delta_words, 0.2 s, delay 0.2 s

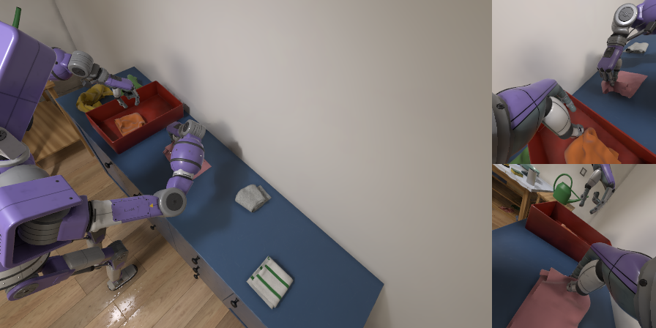R -179 919 679, -7 99 7, -70 -10 70, 0, tips 15 36 125, 17 51 125, 7 45 63, -10 44 56. L -371 817 779, 15 98 -13, -91 9 -40, 18, tips 15 -24 125, 15 -70 125, 7 -43 74, -10 -40 66. Base. Camera 1000, 14 83 53, 99 -16 0

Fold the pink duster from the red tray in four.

R left 18 down 18 away 18 tipnear 4 tipright 4t503530487i505472485m500499501r500500500 L close 1t500500500i500500500m500500499r500500500 B500500500
